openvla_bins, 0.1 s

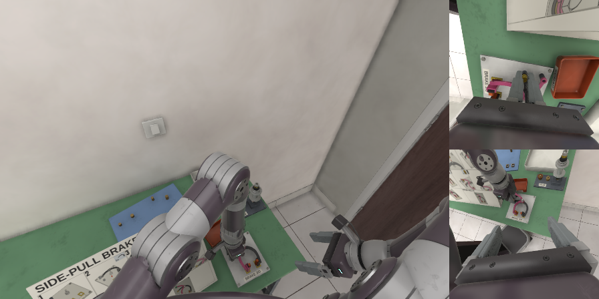R 237 286 612, -55 29 79, 62 -49 61, 94. L 25 390 809, 0 73 69, -44 -62 65, 11. Base. Camera 887, 0 -72 -70

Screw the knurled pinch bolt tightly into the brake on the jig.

128 128 128 128 128 128 255 128 128 129 129 128 129 56 128 128 128
